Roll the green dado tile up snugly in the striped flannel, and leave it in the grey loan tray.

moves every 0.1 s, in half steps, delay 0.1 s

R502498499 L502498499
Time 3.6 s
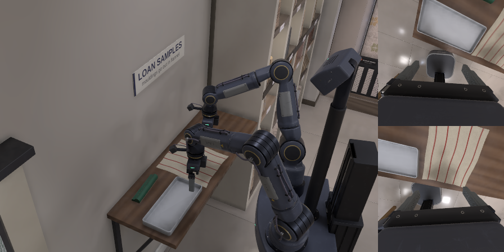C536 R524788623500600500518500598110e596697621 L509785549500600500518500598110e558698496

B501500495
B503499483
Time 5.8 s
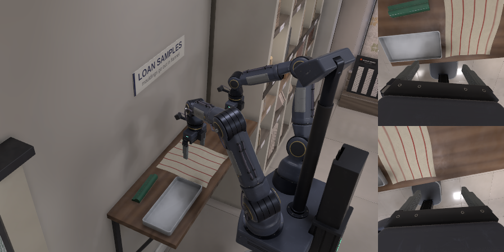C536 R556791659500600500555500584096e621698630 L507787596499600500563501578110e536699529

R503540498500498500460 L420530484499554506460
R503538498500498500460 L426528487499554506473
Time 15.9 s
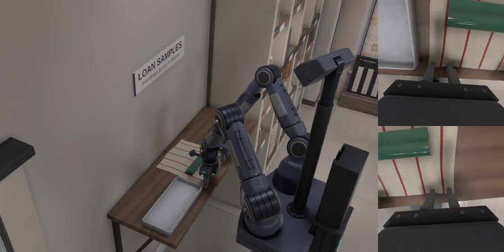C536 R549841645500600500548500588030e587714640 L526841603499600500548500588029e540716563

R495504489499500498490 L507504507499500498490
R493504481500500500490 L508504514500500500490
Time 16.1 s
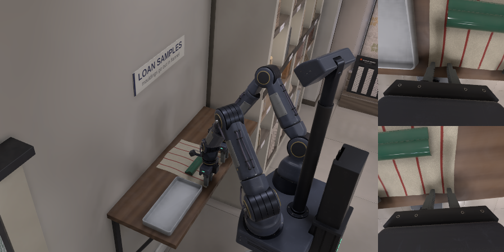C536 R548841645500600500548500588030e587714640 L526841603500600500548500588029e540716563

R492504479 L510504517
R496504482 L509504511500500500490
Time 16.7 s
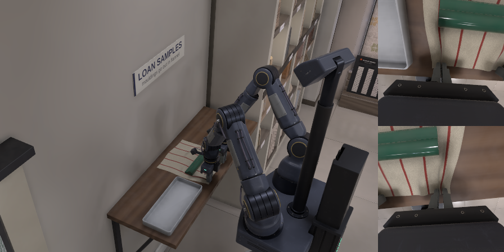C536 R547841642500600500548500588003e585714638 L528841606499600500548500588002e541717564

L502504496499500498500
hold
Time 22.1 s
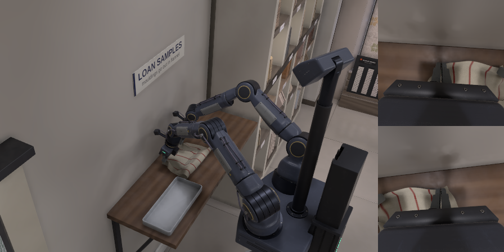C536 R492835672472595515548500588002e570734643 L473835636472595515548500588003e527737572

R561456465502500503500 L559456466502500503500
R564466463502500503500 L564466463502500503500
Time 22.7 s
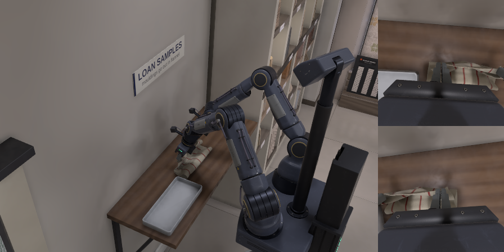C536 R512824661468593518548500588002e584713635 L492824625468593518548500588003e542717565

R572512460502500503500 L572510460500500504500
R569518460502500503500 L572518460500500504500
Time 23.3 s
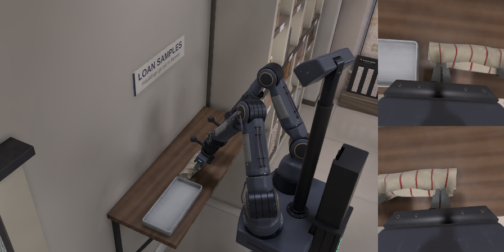C536 R533828650465592519548500588002e586705624 L513828614464591519548500588003e562712565

L509502495
L502500499
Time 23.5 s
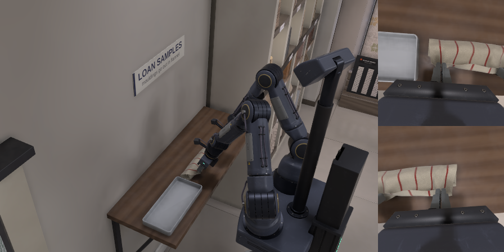C536 R535830648464591519548500588005e585705621 L516830612464591519547500588003e565712566

hold
hold
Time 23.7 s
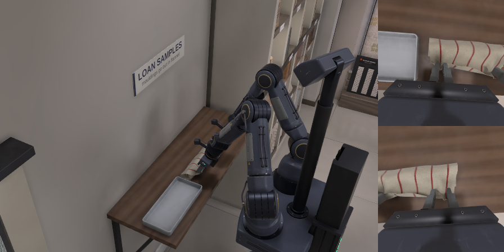C536 R535830648464591519548500588033e585705621 L516830613464591519547500588015e565712566

hold
R501498497
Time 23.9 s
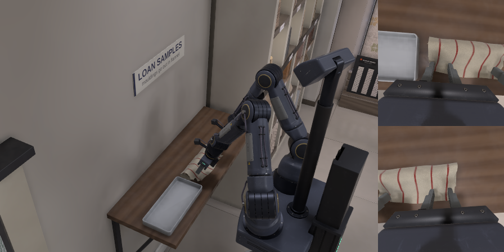C536 R535830648464591519548500588033e585705621 L516830613464591519547500588034e565712566

R502496499500498500500 L500496496500502500500
R508488509501490497500 L493486485499512498500
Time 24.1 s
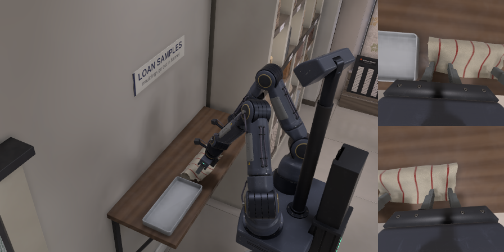C536 R535830648464591519548500588033e585705621 L516830613464591519547500588034e565712566

R512478523501478494500 L484476474496524498500
R506474529504458491500 L478476476491542496500
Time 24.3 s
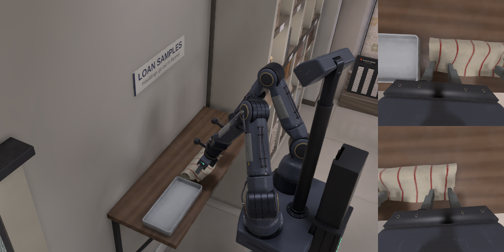C536 R536829650465592518544499590033e587704624 L515828611466592520552501585034e563710564

R496478528504442488536 L477480489486556497536
R485484521505432485500 L475488501483566496500
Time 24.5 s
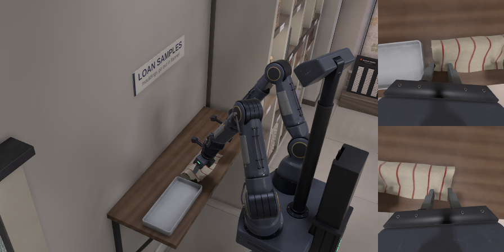C536 R536826653465593513528497596033e596705633 L513826609470593522566503575034e556707559

R477492512504428483500 L474492511483572496500
R472498501504426483500 L478498518484574493500
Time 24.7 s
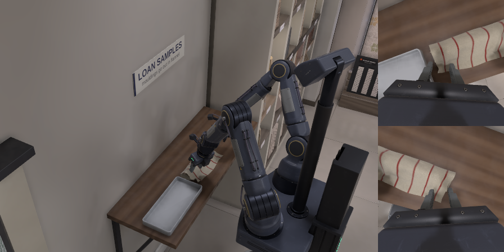C536 R535825655468595507503494600042e604709643 L510825610477595523582506557049e545706553

R471502495504426483500 L485500521484574493500
R473504491504426483500 L491502524485574495500
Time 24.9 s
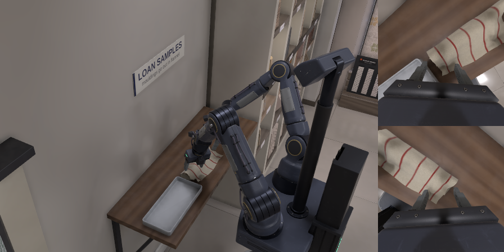C536 R532825656473596500476493597069e605714649 L508825612485596522594507533070e533709549

R474504488506424482500 L495504526483576496500
R473504484507424484500 L499506529482574494500
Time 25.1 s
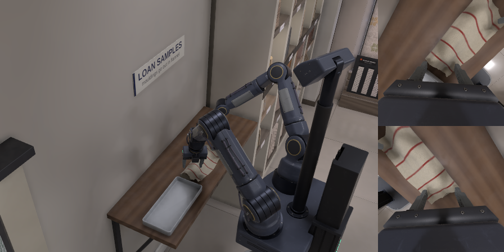C536 R529825655480598495451494587070e603719653 L507825615492598520600506506070e525713547

R471506480505426485500 L500508531482572494500
R472508477503440486500 L503508531488562496500
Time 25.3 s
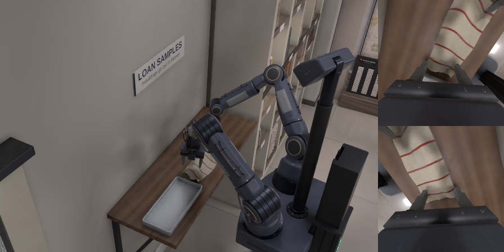C536 R526826653487599493429496570070e600723655 L507826618499599514598504480070e519719547

R474508476504454491500 L504508530491548496500
R485504483503474493500 L505504520494526499500
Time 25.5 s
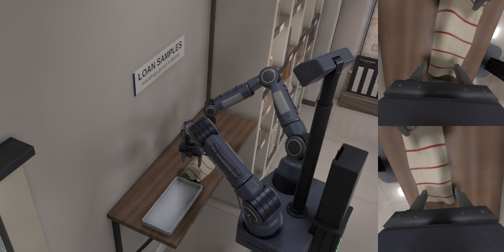C536 R523827651494599492416499555069e595727656 L507827621503599510591501459070e515724550

R495500491
hold
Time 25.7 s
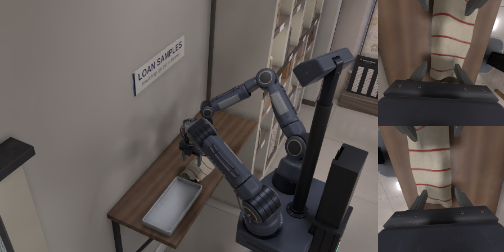C536 R521828650497600492412501548069e591729656 L507827623504600507588500453070e515727553

R502498496501500502500
hold
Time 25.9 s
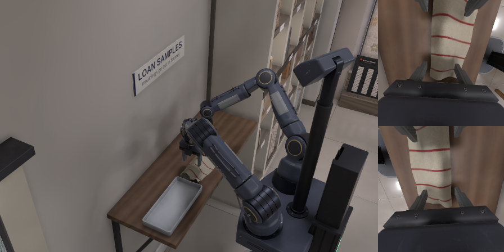C536 R521827650496600492412500548069e591729656 L507827623504600507588500453070e515727553

R502498499
R500500500 L502500499
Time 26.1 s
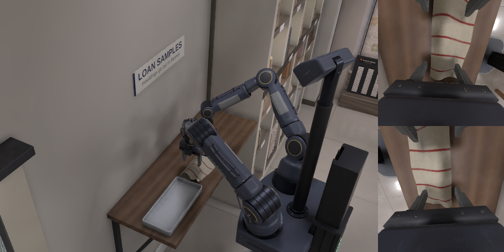C536 R522827649496600493412500548069e591728656 L507827623504600507588500453070e515727553

R496514505 L498516504500502500500
R494534509 L494534509
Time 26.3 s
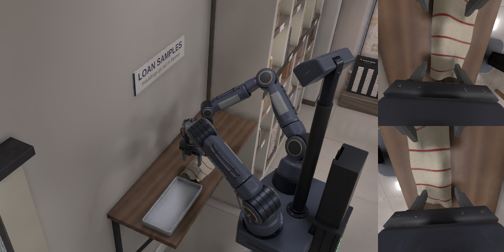C536 R522828650496600493412500548069e591728656 L507827623504600508588500453070e515727553

R494550509 L493550507
R496552505 L496552505
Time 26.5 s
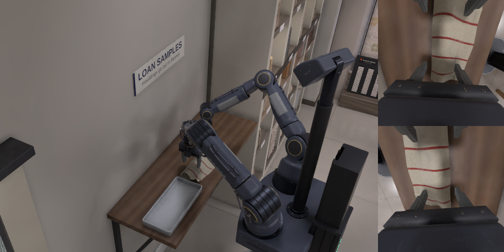C536 R521832651496600493412500548069e590731656 L506832625504600507588500452070e514730555

R498540501 L498542501
R502528499 L499528498
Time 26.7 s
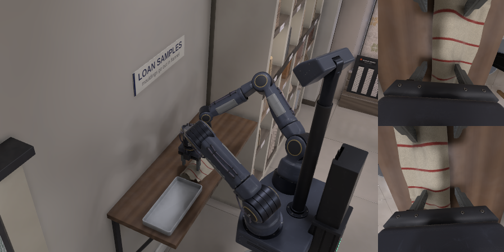C536 R520838652496600492412500548069e588734657 L506838625504600507588500452070e513733557

R502514499 L501514497
R502506496
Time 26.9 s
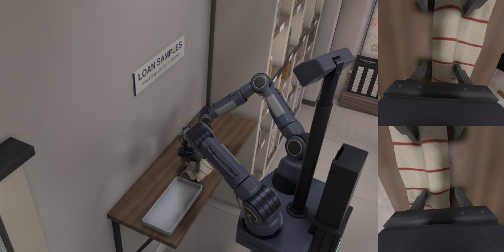C536 R520840652496600493412500548069e587736658 L506840625504600507588500452070e513735558

L501500497
R501500497500500500460 L499500498500500500460
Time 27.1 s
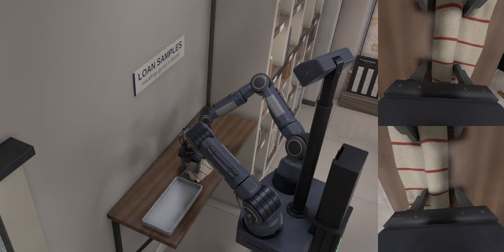C536 R520841651496600493412500548069e586736658 L506840625504600507588500452070e513736558

R502500499500500500460 L501500497500500500460
R501500497500500500460 L501498497500500500460
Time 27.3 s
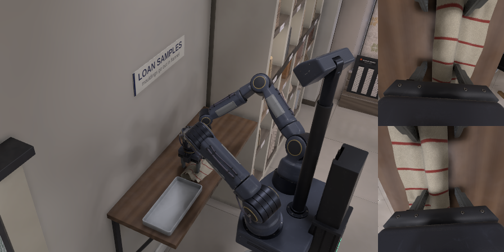C536 R520841652496600492412500548069e586736658 L506841625504600507588500452070e513736558

hold
R499500498501500502460 L500500500501500502460
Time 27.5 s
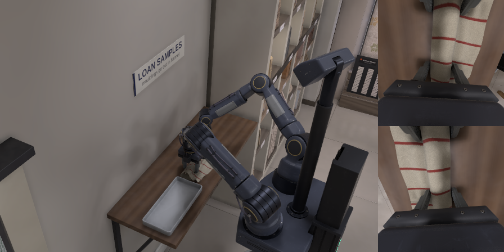C536 R520841651496600492412500548047e586736658 L506840625504600507588500452051e513736558

R500500500500500500490 L502500499501500502490
R502500499500500500490 L502500499500500500490
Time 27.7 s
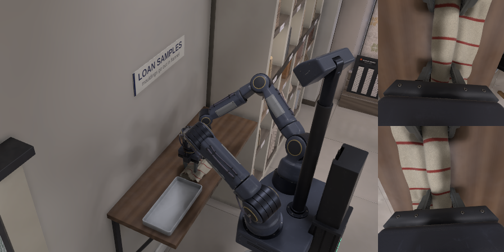C536 R520841651496600493412500548045e586736658 L506840625504600507588500452045e513736558

R500500500500500500490 L502500499502500499490
hold
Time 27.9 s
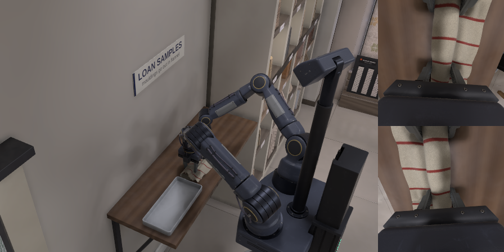C536 R520841651496600492412500548045e586736658 L506840625504600507588499452045e513736558

hold
hold
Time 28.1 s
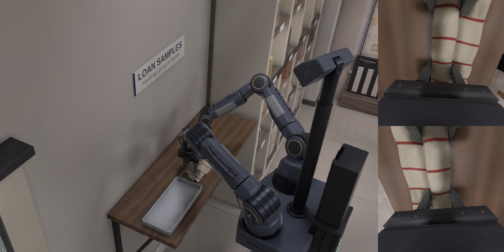C536 R520841651496600492412501548045e586736658 L506840625505600508588500452045e513736558

hold
R498472492501500502500 L499472494501500502500
R492442484502500503500 L492444484502500503500
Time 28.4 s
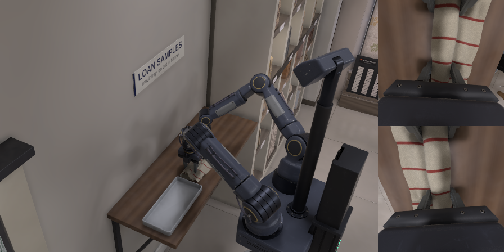C536 R520840651496600492412501548045e586736658 L506840625505600508588500452045e513736558

R478420460504500507500 L479420459504500507500e498444447
R465418435502500508500 L466418434505500509500
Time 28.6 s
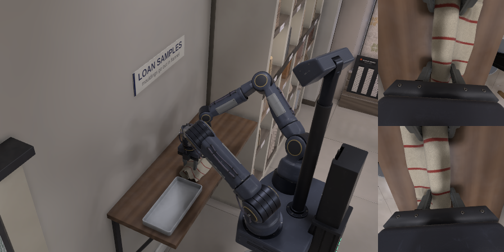C536 R519834650495600493412499548045e588733657 L505833623503600508588501452045e513732555

R452432414504500510500 L454432413505500509500
R448450408505500509500 L450452407504500510500
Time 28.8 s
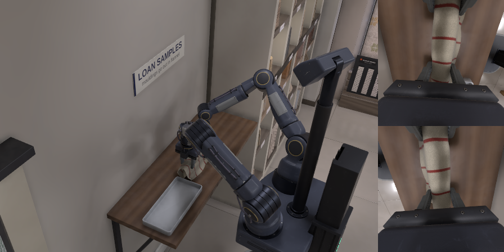C536 R515825642492599494412495547045e587728653 L500825616500599511588505453045e513725547

R441466400506500510500 L445466400504498510500
R442474397506500510500 L444474398505498511500
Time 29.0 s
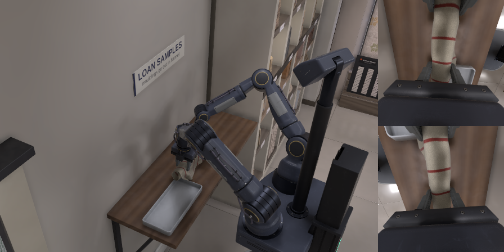C536 R509821632488599497412491547045e584725648 L495821606496599512588509453045e513719538

R442484397505500511500 L443484396506500510500
R442488397505500511500 L443488396506500510500
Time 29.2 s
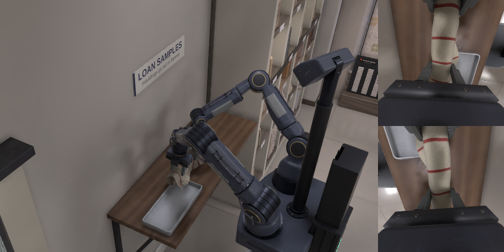C536 R503819622485599499412487546045e579723643 L489819595492599514588514454045e513715529

R442494397505500511500e445508445 L444494398505500511500
R442496395505500511500 L444496394505498511500
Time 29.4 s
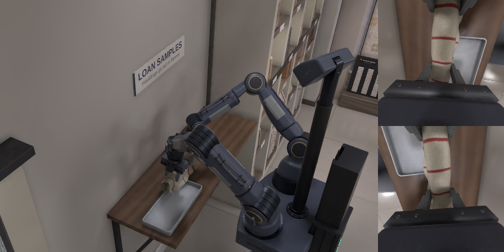C536 R497818611481598501413483546045e574723637 L483818585489598516587518454045e513712521

R442500395505498511500 L444500394505498509500
R443502399504498510500 L444502398504500507500
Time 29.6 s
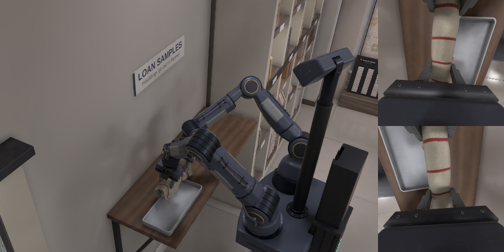C536 R491818600478597502413479545045e568724630 L477818574485597518587522455045e514710513

R452504414502500508500 L454502413501500506500
R466502437 L466502437500500504500
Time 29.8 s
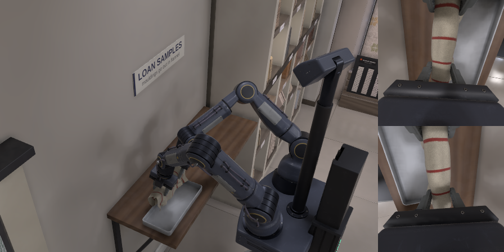C536 R484819590475597503414476544045e562725623 L471819563483597519586524456045e515709506

R483500468 L486500469
R495498489499500503500 L495498489
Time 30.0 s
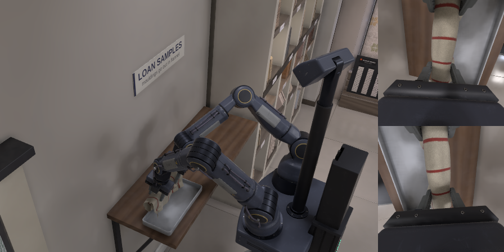C536 R481819584474596504414475544045e559727617 L467819557481596519586526456045e515709502

hold
hold
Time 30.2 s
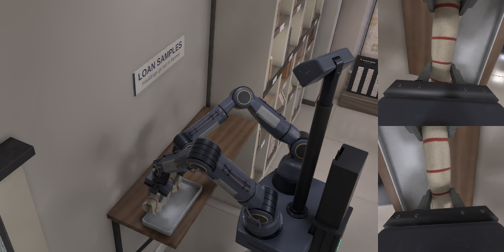C536 R481819584473596504414474544045e558728616 L467819557481596519586526456045e515709501

hold
hold
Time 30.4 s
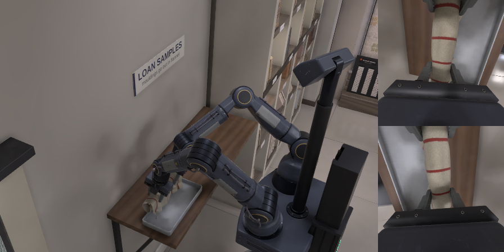C536 R481819584473596504414474544045e558727616 L467819557481596519586526456045e515709501

L504498502
hold
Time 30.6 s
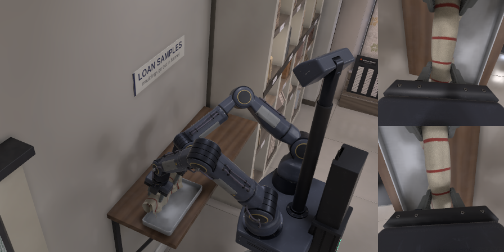C536 R481819584473596504414474544045e558727616 L467819557481596519586526456045e515709501

hold
R503496501500500500500 L506498501
hold
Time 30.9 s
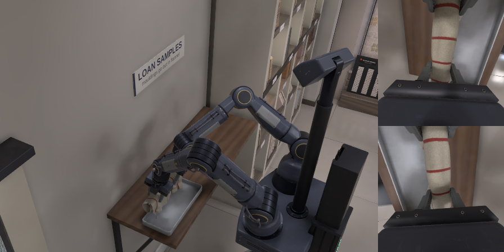C536 R481819584473596504414474544045e558727616 L467819557481596519586526456045e515709501

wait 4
R503510501 L504510502
R504526500 L506526501
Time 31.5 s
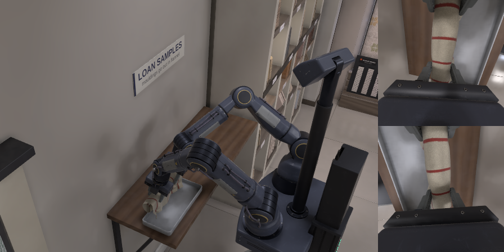C536 R481819584473596504414474544045e558727616 L467819557481596519586526456045e515709501

R510540496 L511540498
R516544492 L517544494
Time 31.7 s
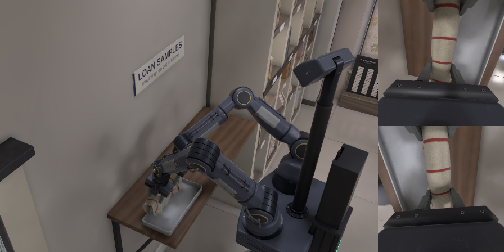C536 R481822584473596504414474544045e557728616 L467822557481596519586525456045e514710502

R525540487498500497500 L528540488498500497500
R534536483496500493500 L537536484498500492500
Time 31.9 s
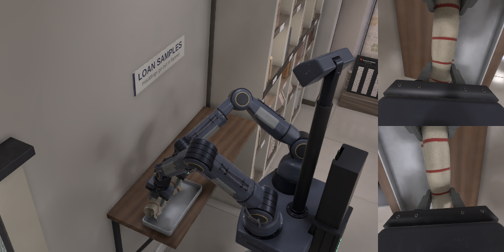C536 R483827583473596504414474544045e556730615 L469827556481596519586525456045e512712503

R538530481492500486500 L541532482493500485500
R540528480488500481500 L541528482490500480500
